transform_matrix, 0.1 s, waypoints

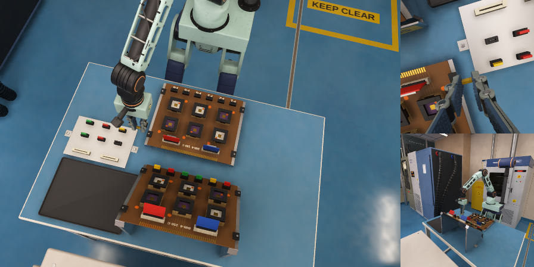R 516 -135 936, 2 -1 -100, 0 -100 1, 18. Base. Camera 925 97 1918, -40 -2 -91, -22 97 7
matrix: 1.000 -0.001 0.018 0.516 -0.001 -1.000 -0.006 -0.135 0.018 0.006 -1.000 0.936; gripper: 0.018
base: 0.000 0.000 0.000

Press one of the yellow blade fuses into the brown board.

matrix: 1.000 -0.001 0.019 0.459 -0.001 -1.000 0.005 -0.062 0.019 -0.005 -1.000 0.942; gripper: 0.010
base: 0.000 0.000 -0.001
